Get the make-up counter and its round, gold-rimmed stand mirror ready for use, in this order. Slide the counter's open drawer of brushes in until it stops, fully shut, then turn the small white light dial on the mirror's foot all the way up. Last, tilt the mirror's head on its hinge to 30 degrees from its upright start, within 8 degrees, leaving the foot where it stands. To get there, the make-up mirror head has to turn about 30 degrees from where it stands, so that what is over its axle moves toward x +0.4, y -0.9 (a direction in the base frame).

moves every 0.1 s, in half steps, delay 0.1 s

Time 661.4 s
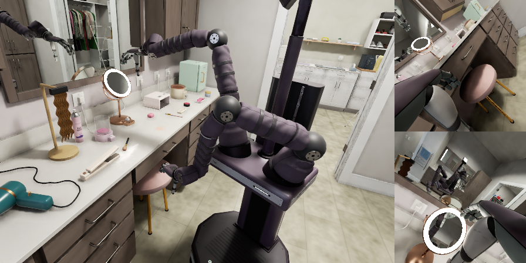C526 R402566591467592519420462547114t515475637i521609641m504609640r488610636l472611618e524512526 L477692487472592527539536415114t515524637i521391641m504391640r487390636l472392620e531564434

hold
hold
hold
hold
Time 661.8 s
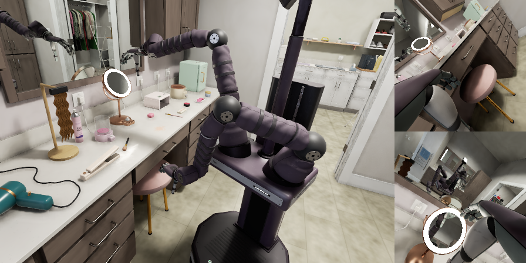C526 R402566591467592519420462547114t515475637i521609641m504609640r488610636l472611618e524512526 L477692487472592527539536415114t515524637i521391641m504391640r487390636l472392620e531564434

done
